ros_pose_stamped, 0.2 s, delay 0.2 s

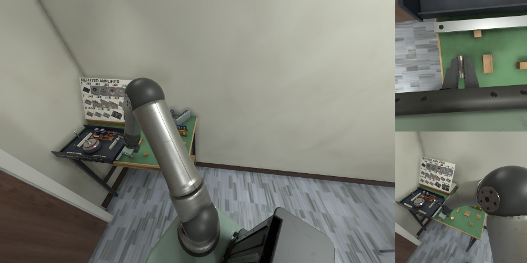R 594 -44 23, 35 21 -91, 50 -87 0, 8. Camera -18 85 687, 43 -57 -70, -80 -60 0
pose: {position: {x: 0.5944, y: -0.0445, z: 0.0234}, orientation: {x: -0.945, y: -0.253, z: -0.202, w: 0.056}}
gripper: {position: 0.0084}

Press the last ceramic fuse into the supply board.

pose: {position: {x: 0.5944, y: -0.0444, z: 0.0513}, orientation: {x: -0.944, y: -0.254, z: -0.201, w: 0.056}}
gripper: {position: 0.0000}
